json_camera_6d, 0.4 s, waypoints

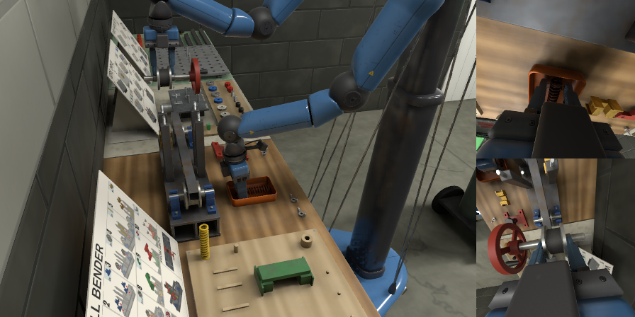R -224 -267 1149, -5 83 55, -97 10 -23, 41. L 7 98 1169, 12 80 59, -26 -55 79, 36. Base. Camera 758, 1 -83 -56
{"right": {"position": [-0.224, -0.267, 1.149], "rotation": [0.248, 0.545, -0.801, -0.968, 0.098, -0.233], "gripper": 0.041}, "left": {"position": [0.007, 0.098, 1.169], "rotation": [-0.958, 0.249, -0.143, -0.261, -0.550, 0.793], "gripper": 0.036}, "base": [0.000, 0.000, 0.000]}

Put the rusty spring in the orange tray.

{"right": {"position": [-0.223, -0.272, 1.146], "rotation": [0.248, 0.545, -0.801, -0.968, 0.101, -0.230], "gripper": 0.001}, "left": {"position": [0.014, 0.070, 1.148], "rotation": [-0.960, 0.234, -0.154, -0.261, -0.550, 0.793], "gripper": 0.036}, "base": [0.000, 0.000, 0.000]}
